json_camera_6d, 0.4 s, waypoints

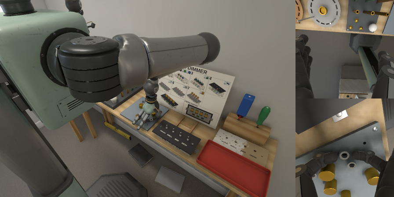R 21 130 897, 2 80 59, -87 31 -39, 23, tips 0 -21 129, 23 98 133, 0 20 131, -23 103 129. L -368 -301 923, 6 79 61, 77 36 -54, 126, tips 0 76 145, 23 -74 147, 0 -74 147, -23 -74 147. Base. Camera 654, -6 -79 -61
{"right": {"position": [0.021, 0.130, 0.897], "rotation": [0.497, 0.509, -0.703, -0.868, 0.306, -0.392], "gripper": 0.023, "thumb": [0.000, -0.021, 0.129], "index": [0.023, 0.098, 0.133], "middle": [0.000, 0.020, 0.131], "ring": [-0.023, 0.103, 0.129]}, "left": {"position": [-0.368, -0.301, 0.923], "rotation": [0.641, -0.498, 0.584, 0.765, 0.356, -0.536], "gripper": 0.126, "thumb": [0.000, 0.076, 0.145], "index": [0.023, -0.074, 0.147], "middle": [0.000, -0.074, 0.147], "ring": [-0.023, -0.074, 0.147]}, "base": [0.000, 0.000, 0.000]}

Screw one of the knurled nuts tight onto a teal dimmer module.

{"right": {"position": [0.021, 0.130, 0.896], "rotation": [0.497, 0.509, -0.703, -0.867, 0.306, -0.393], "gripper": 0.011, "thumb": [0.000, -0.016, 0.129], "index": [0.023, 0.102, 0.129], "middle": [0.000, 0.012, 0.131], "ring": [-0.023, 0.103, 0.129]}, "left": {"position": [-0.368, -0.301, 0.923], "rotation": [0.641, -0.498, 0.584, 0.766, 0.356, -0.536], "gripper": 0.126, "thumb": [0.000, 0.076, 0.145], "index": [0.023, -0.074, 0.147], "middle": [0.000, -0.074, 0.147], "ring": [-0.023, -0.074, 0.147]}, "base": [0.000, 0.000, 0.000]}
